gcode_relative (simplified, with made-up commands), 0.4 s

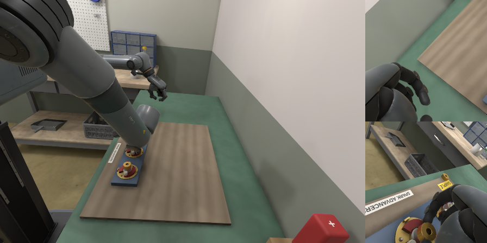R 436 47 50, -1 3 -100, -38 92 3, 9, tips 16 28 108, 25 63 109, 6 44 66, -13 40 58. L 499 387 109, 0 0 -100, -96 29 0, 5, tips 17 -31 107, 25 -62 109, 6 -43 74, -13 -40 67. Base. Camera 558 -513 512, 8 86 -51, 99 -4 10

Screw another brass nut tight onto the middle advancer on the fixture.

T1 G91 G1 X0.7 Y-0.5 Z-0.7 A0.1 B-0.2 C-13.3 S0.0
T1 M100 (middle) 0.0 1.0 -1.5
T2 G91 G1 X0.0 Y0.0 Z0.0 A0.0 B0.0 C0.0 S5.0
